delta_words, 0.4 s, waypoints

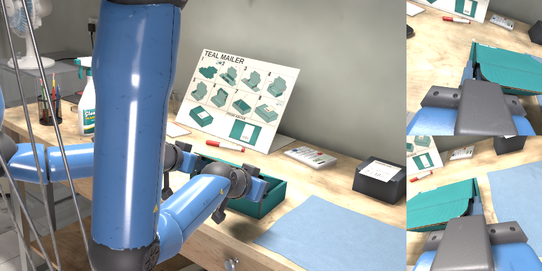R 169 519 978, 53 44 72, 79 6 -61, 2. L 14 518 1091, 53 44 72, 82 -3 -58, 11. Base. Camera 597, 2 37 93, 100 -5 0

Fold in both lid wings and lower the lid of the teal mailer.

R right 0 tipaway 0 close 2 L left 48 up 23 near 19 tipaway 2 cw 2 tipleft 4 open 41 B500500500
